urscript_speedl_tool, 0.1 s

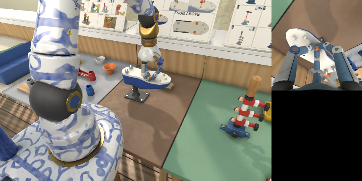R 32 424 636, 0 100 0, -99 0 14, 11, tips 0 -13 145, 12 5 146, -12 7 146. Base. Camera 589, -4 61 79, 100 7 0

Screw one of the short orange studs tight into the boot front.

speedl(in_tool([0.008, -0.005, 0.009, 0.00, 0.02, 2.04]), a=5)
rq_move(255)
set_thumb([0.000, 0.000, 0.000])
set_index([0.016, 0.008, 0.016])
set_middle([0.000, 0.000, 0.000])
set_base([0.000, 0.000, 0.00])
